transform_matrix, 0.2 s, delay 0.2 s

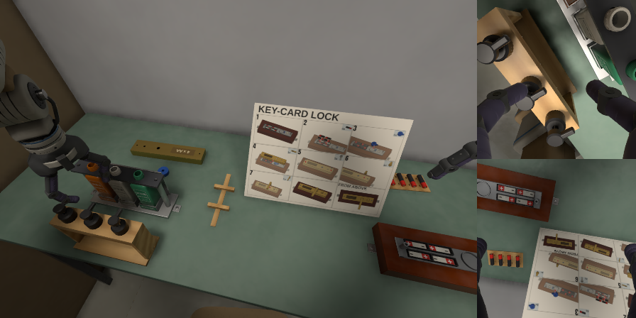R 309 -356 375, 0 0 -100, 0 100 0, 126, tips 0 -74 146, 0 74 147. L 357 357 212, 3 3 -100, 78 -62 0, 55, tips 0 36 146, 0 -35 147. Base. Head 3 49. Camera 93 4 634, 66 3 -75, 5 -100 0
right matrix: -1.000 0.001 -0.002 0.309 0.001 1.000 0.001 -0.356 0.002 0.001 -1.000 0.375; gripper: 0.126; thumb: 0.000 -0.074 0.146; index: 0.000 0.074 0.147
left matrix: 0.621 0.783 0.027 0.357 0.783 -0.622 0.032 0.357 0.042 0.002 -0.999 0.212; gripper: 0.055; thumb: 0.000 0.036 0.146; index: 0.000 -0.035 0.147
base: 0.000 0.000 0.000
head: 0.050 0.852

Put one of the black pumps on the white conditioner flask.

left matrix: 0.814 0.581 0.006 0.308 0.581 -0.814 -0.003 0.358 0.003 0.006 -1.000 0.210
